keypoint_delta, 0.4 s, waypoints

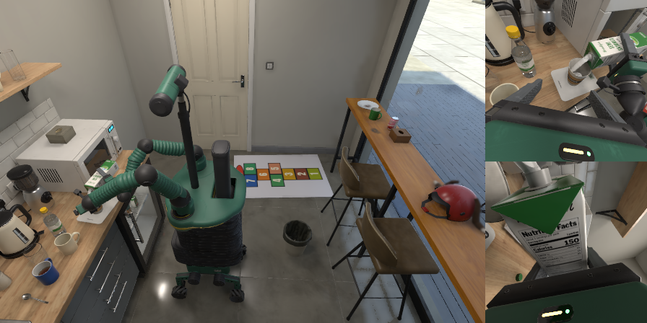R -872 1075 1207, -75 -5 66, -2 -99 -10, 67. L -823 1066 934, -52 69 50, 69 0 72, 110. Base. Camera 2176, 0 63 78, 100 0 0

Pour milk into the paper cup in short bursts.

R501500500500494497500513503 L501500501499499499500499499 B500500500
